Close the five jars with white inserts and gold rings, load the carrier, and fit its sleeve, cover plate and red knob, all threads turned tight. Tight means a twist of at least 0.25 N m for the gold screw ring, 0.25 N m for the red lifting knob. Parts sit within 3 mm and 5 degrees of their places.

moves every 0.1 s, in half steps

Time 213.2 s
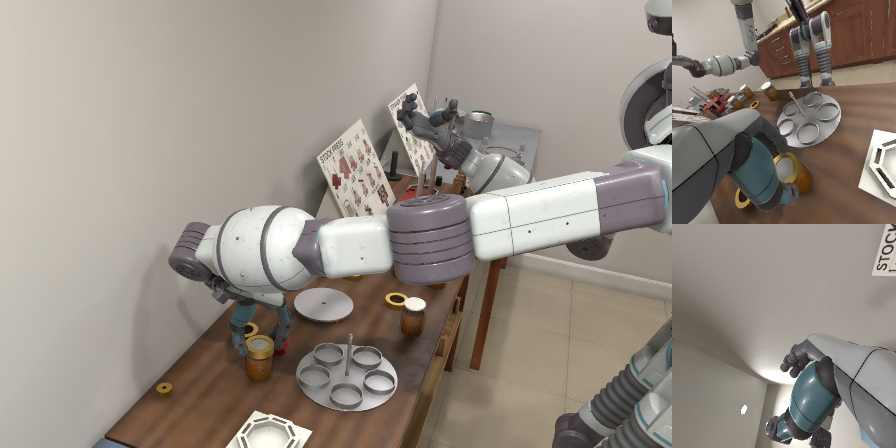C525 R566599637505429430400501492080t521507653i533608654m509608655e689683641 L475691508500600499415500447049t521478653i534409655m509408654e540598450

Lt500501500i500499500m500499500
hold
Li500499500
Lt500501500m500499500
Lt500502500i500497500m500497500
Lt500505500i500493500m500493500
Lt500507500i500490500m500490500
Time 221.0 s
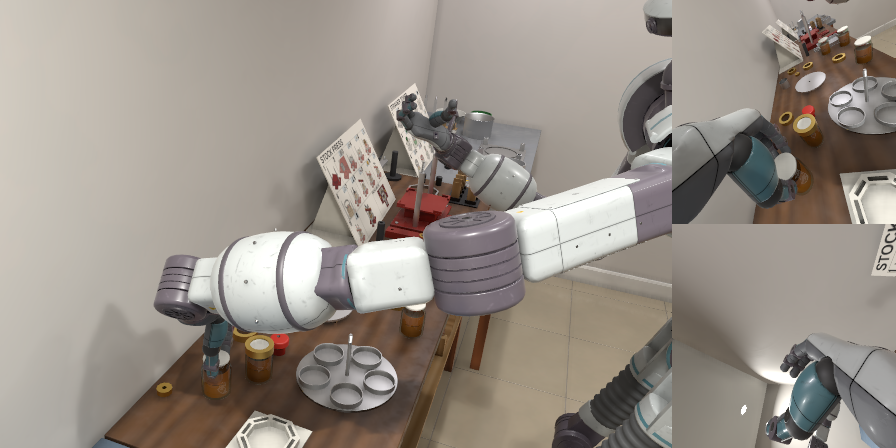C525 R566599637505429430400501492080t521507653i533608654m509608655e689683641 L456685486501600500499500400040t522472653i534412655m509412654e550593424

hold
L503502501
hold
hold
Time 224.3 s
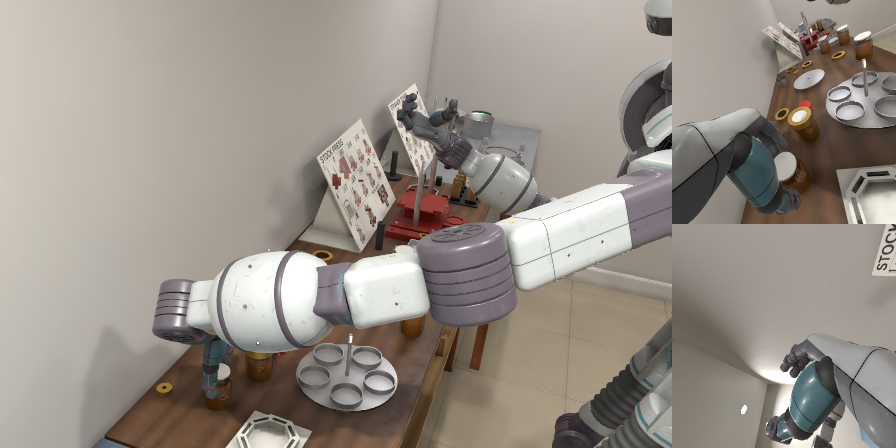C525 R566599637505429430400501492080t521507653i533608654m509608655e689683641 L457693486503600503499503400069t521487653i533397655m509397654e549599427

L501452506500498500500
L505440538498492501500
L511444578498484501500e500456488
L516462612498480501500e493460504
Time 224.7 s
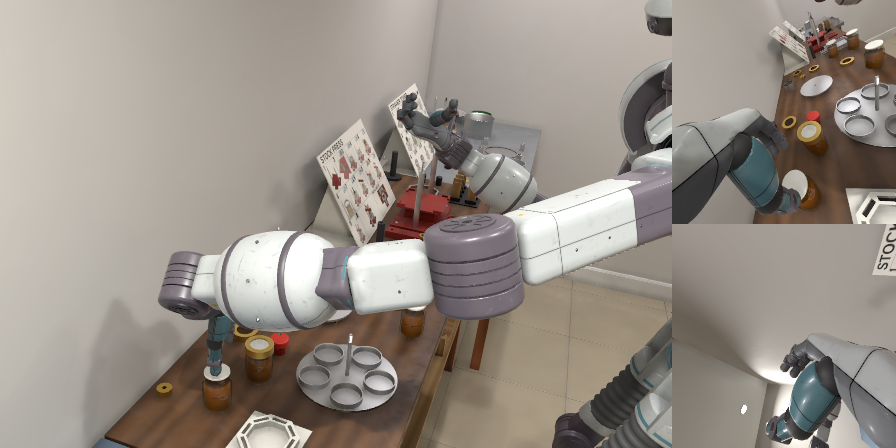C525 R566598637505429429400501492080t521507653i533608654m509608655e689683641 L458683494503600503505502400070t521487653i533397655m509397654e549592424

L514476625498476501500e488466516
L515496626498474501500e483476528
L514504625499474503500e480476538
L515514622499476503500e476478552
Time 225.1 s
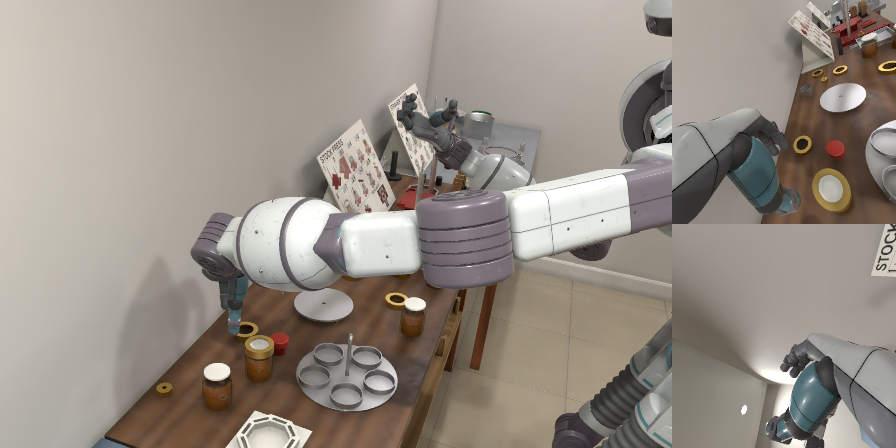C525 R566599637505429430400501492080t521507653i533608654m509608655e689683641 L460680516502600501521501402070t521487653i533397655m509397654e546586430

L516530619499476503500e471484564
L516562603498480501500e473502570
L511584581498484501500e476520568
L503580546499490503500e486532549
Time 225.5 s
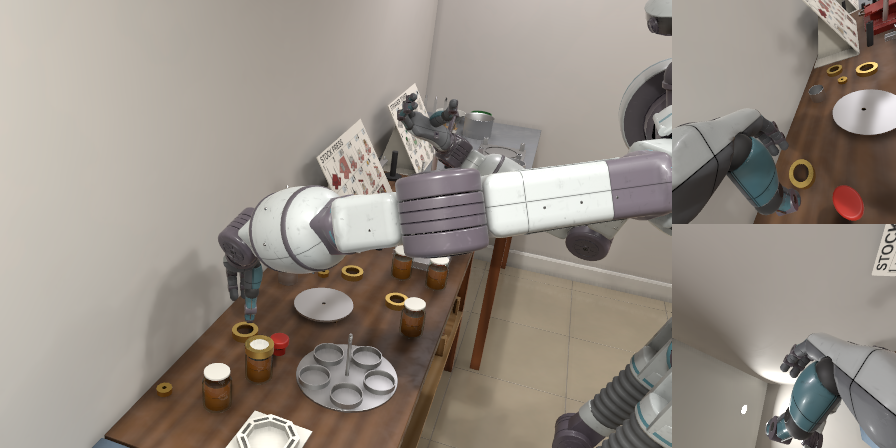C525 R566599637505429430400501492080t521507653i533608654m509608655e689683641 L463691541501600500537499407070t521487653i533397655m509397654e540586444

L503566517e494534526
L498538501e500524509
L502524499e500518504
Le501508502
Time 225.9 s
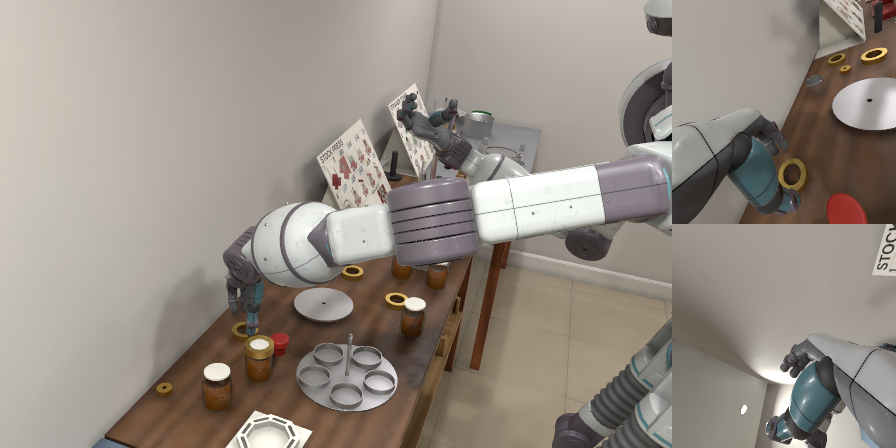C525 R566599637505429429400501492080t521507653i533608654m509608655e689683641 L463701543500600500538500408070t521487653i533397655m509397654e539591448

hold
hold
hold
L499502498
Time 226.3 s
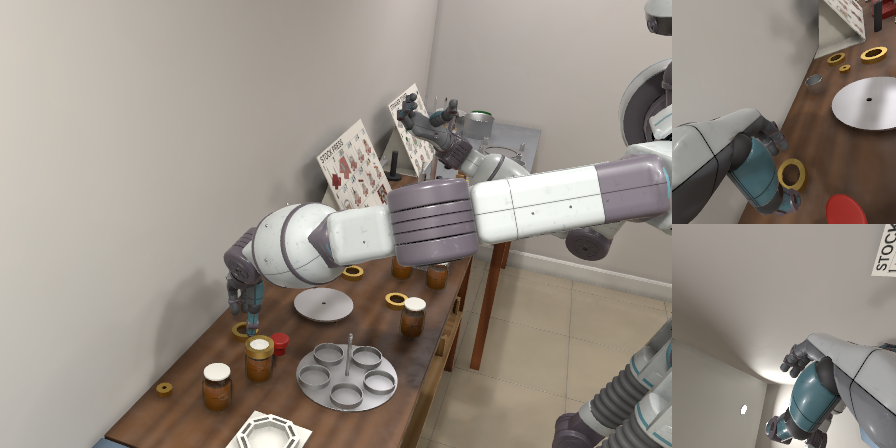C525 R566599637505429430400501492080t521507653i533608654m509608655e689683641 L463701544500600500538500408070t521487653i533397655m509397654e539591448

hold
hold
hold
hold
L502504499
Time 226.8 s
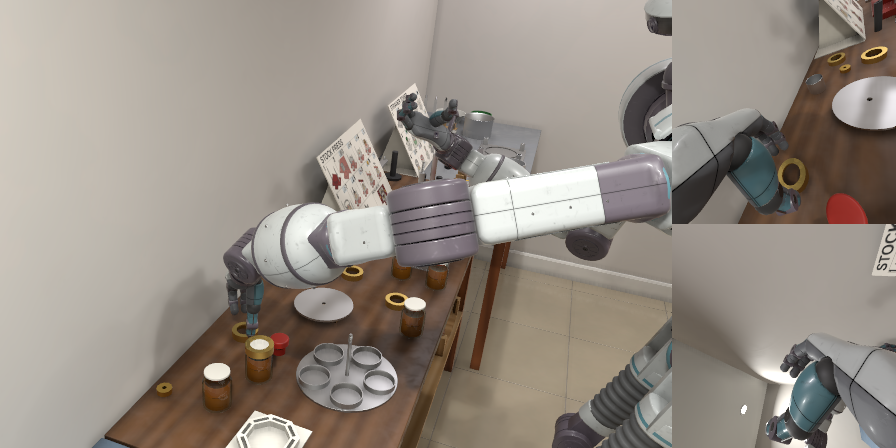C525 R566599637505429430400501492080t521507653i533608654m509608655e689683641 L463701543500600500538500408070t521487653i533397655m509397654e539591448

L501508497
L501512497
L499512498
L500512500
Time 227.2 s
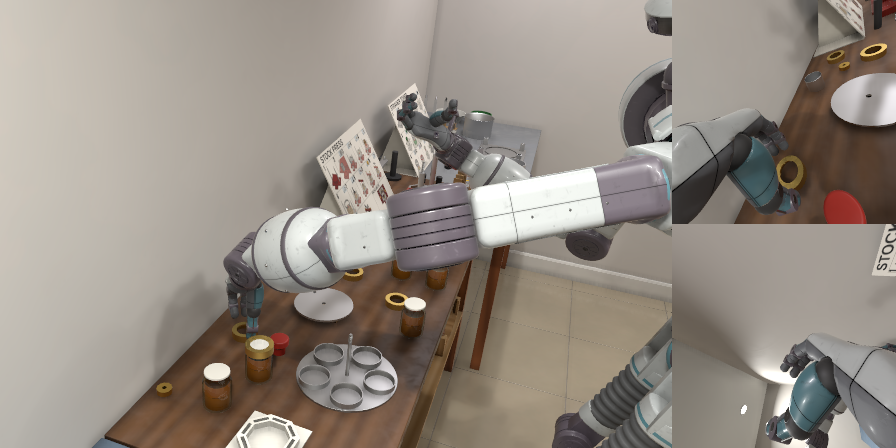C525 R566599637505429430400501492080t521507653i533608654m509608655e689683641 L463704543500600500538500408070t521487653i533397655m509397654e539593448

L500510500
L500510500
L500510500
L501512502
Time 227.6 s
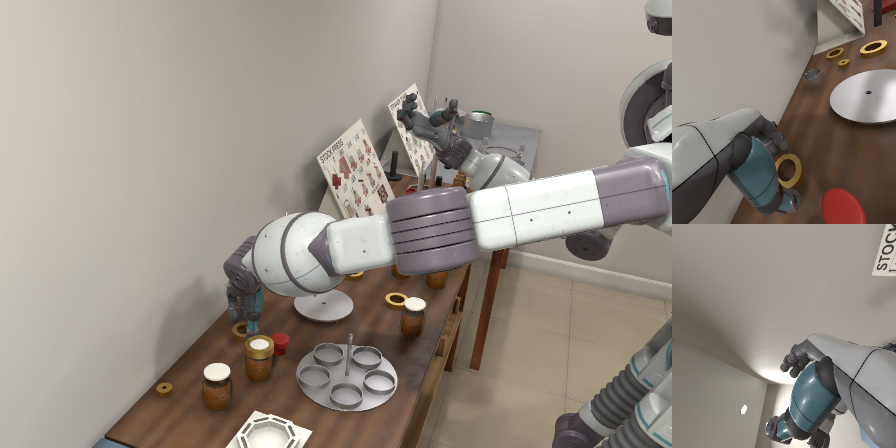C525 R566599637505429430400501492080t521507653i533608654m509608655e689683641 L463706543500600500538500408070t521487653i533397655m509397654e540595448

L500512500
L500512500
L499510498
L500510500
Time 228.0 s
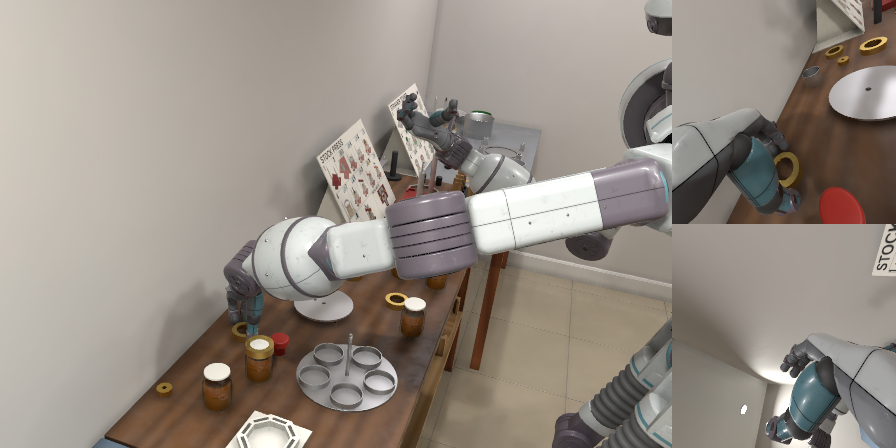C525 R566599637505429430400501492080t521507653i533608654m509608655e689683641 L463708543500600500538500408070t521487653i534397655m509397654e540597449

L500512500
L500500500
hold
hold
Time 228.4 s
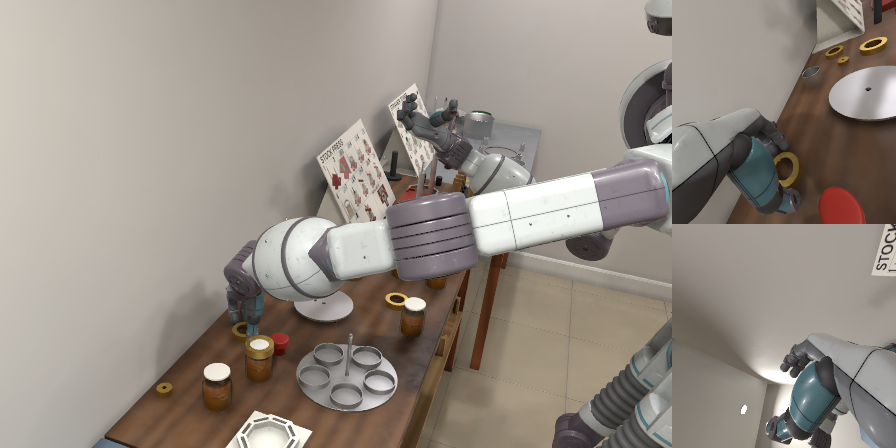C525 R566599637505429430400501492080t521507653i533608654m509608655e689683641 L463708543500600500538500408070t521487653i534397655m509397654e540597449

L500500500
hold
hold
Lt500495500i500503499m500503500
Lt500492500i500507499m500507500
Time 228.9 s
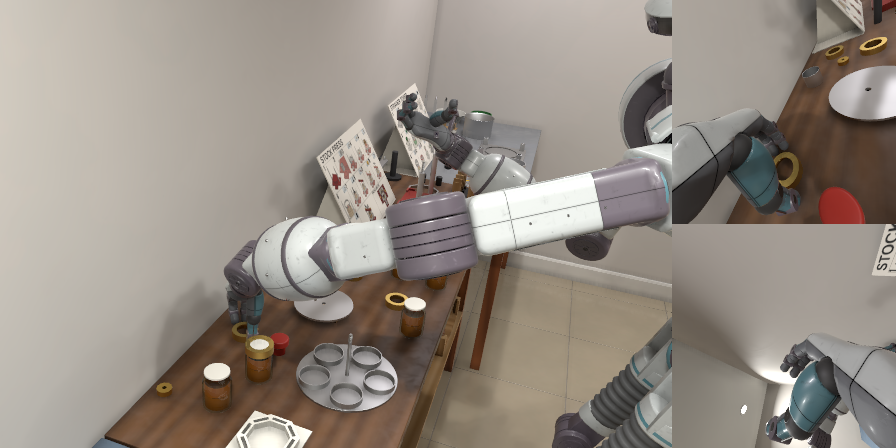C525 R566599637505429430400501492080t521507653i533608654m509608655e689683641 L463708543500600500538500408069t521486653i533397655m509397654e540597449

Lt500489500i500509500m500510500
Lt500489500i500510500m500511500
Lt500501500i500502500m500502500
Lt500493499i500502500m500502499
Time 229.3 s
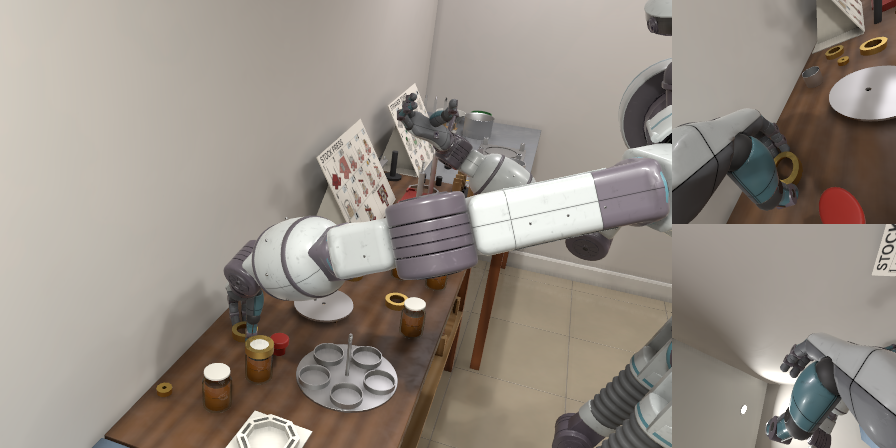C525 R566599637505429430400501492080t521507653i533608654m509608655e689683641 L463708543500600500538500408053t521479653i534406655m509406655e540597449

Lt501482497i499506499m500506498
Lt502475495i499510498m499510497
L499484498i499511498
L499456498t502476495i499514498m499514497
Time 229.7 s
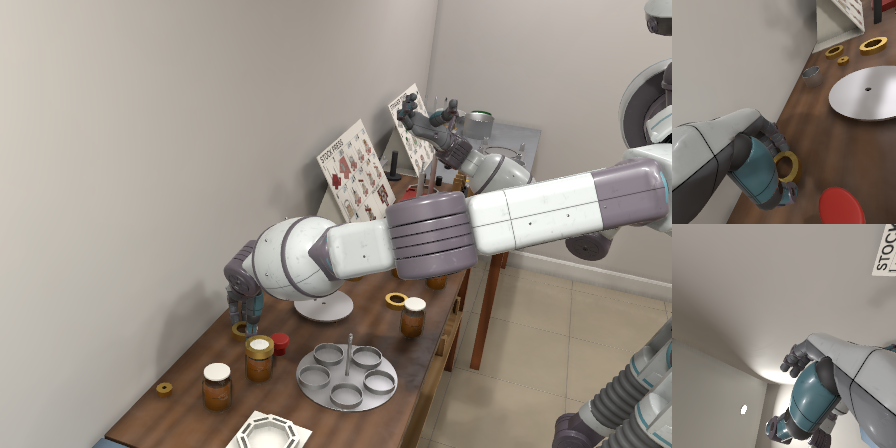C525 R566599637505429430400501492080t521507653i533608654m509608655e689683641 L463708543500600500538500408050t522476653i534406654m509406654e540596448

L498422488500496500500e502442474
L499398473500492500500e505422460
L494392448500486500500t501475495e513416445
L491406422499482498500e522422433
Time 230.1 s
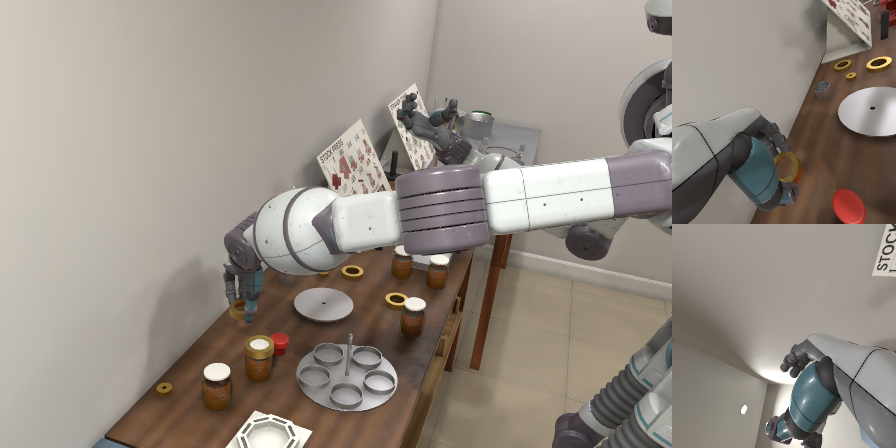C525 R566598637505429430400501492080t521507653i533608654m509608655e689683641 L463688538499600500543500410049t522476653i534406654m508407654e541581440

L485428399501476497500
L482446384502470499500e539464414
L482464377500468500500e546488410
L483476374499468498500e548496417
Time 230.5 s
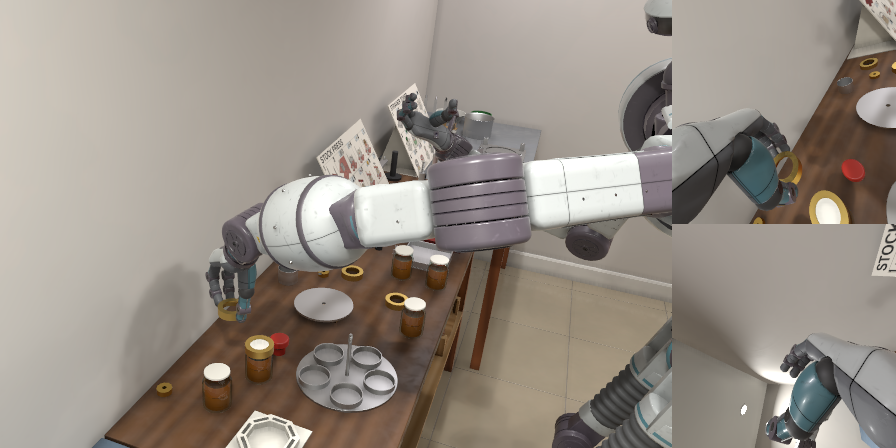C525 R566598637505429429400501492080t521507653i533608654m509608655e689683641 L459676515499600500560501420049t521476653i534407654m508407654e549573423

L483484374499468498500e549506420
L481484375500468500500e549506427
L486490396500474500500
L490500432500482500500
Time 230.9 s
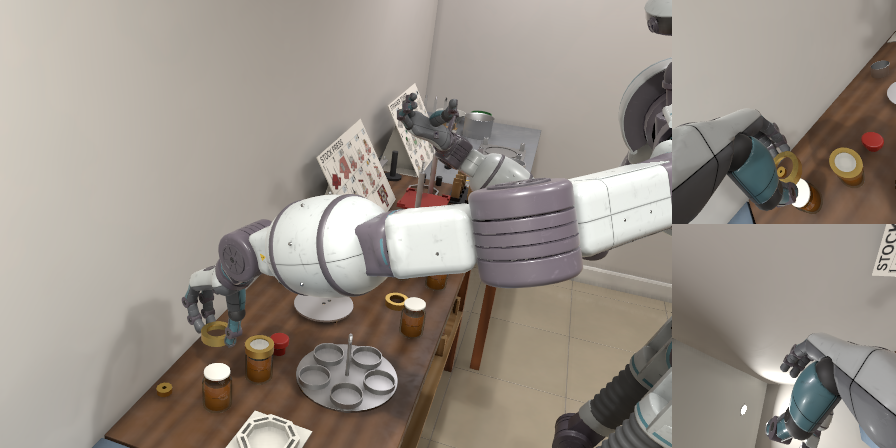C525 R566598637505429429400501492080t521507653i533608654m509608655e689682641 L457673492500600501575501434049t521476653i534407654m508407654e559574408

L496514463497490499500
L496510484
L496504493
hold
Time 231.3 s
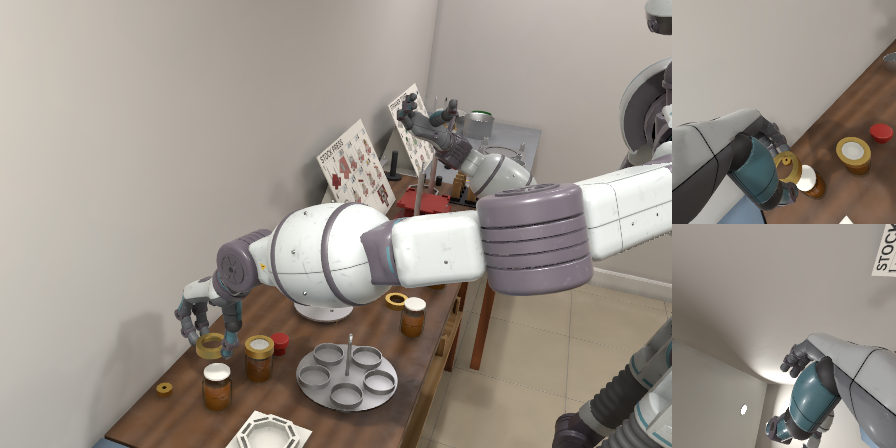C525 R566599637505429430400501492080t521507653i533608654m509608655e689683641 L456674485500600500579500439049t521476653i534407654m508407654e560575407

L502500499
hold
hold
hold
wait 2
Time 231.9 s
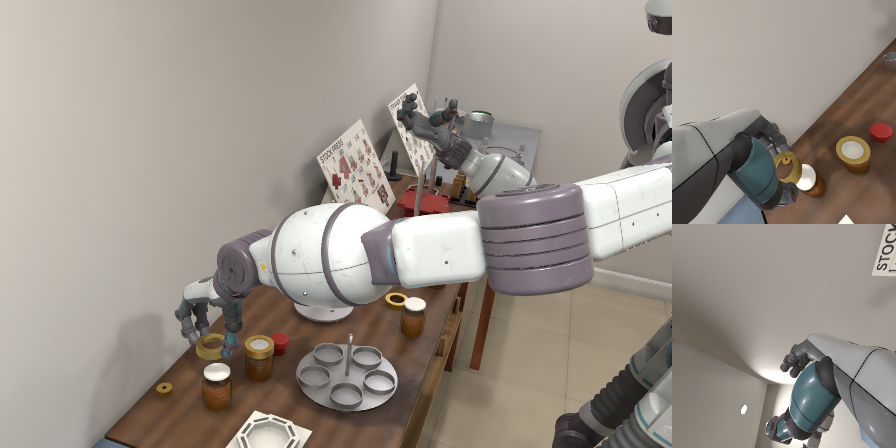C525 R566599637505429430400501492080t521507653i533608654m509608655e689683641 L456674484500600500579500439049t521476653i534407654m508407654e560575407

L506518506
L509538511501498502500
L509560511e489516513
L505566509e486520517
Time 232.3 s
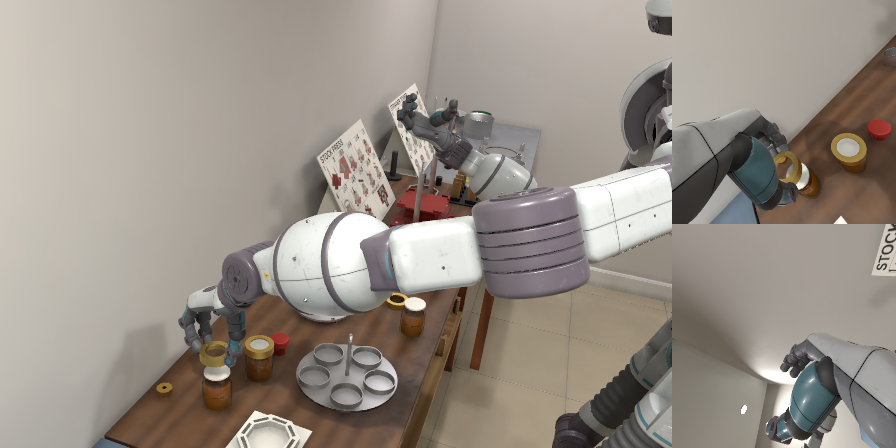C525 R566599637505429430400501492080t521507653i533608654m509608655e689683641 L457681486499600500580501440049t521476653i534407654m508407654e559577408

L503560505e486520517
L501544502e491518512
L499522498e497510506
Le499504503
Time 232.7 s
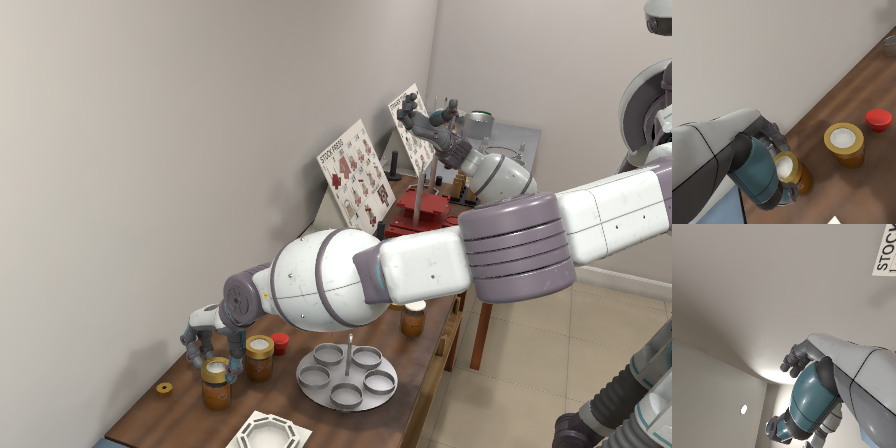C525 R566598637505429430400501492080t521507653i533608654m509608655e689683641 L457690487499600500580501439049t521477653i534407654m508407654e557580411

hold
hold
L500508500
L500510500499504498500
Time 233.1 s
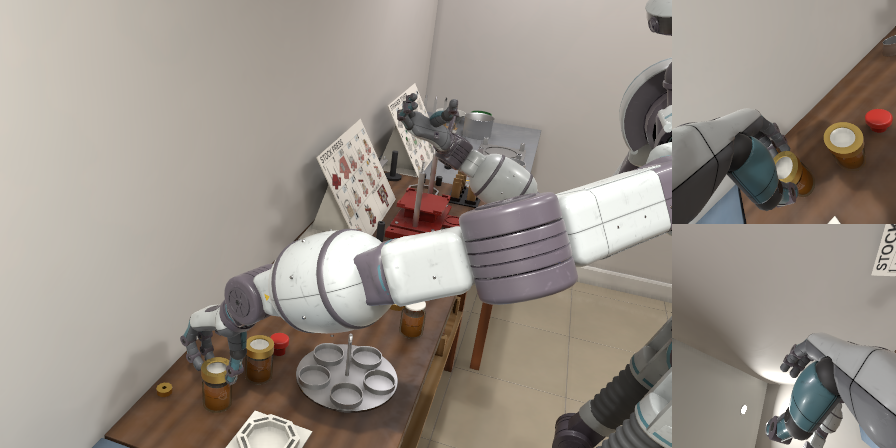C525 R566599637505429430400501492080t521507653i533608654m509608655e689683641 L457690487499600501580501440049t521477653i534407654m508407654e557580411

L500510500499516498500i498512498m501512497e504530495
L500510500499532498500e509554491
L501510497499540498500e511566491
L501510497501548497500
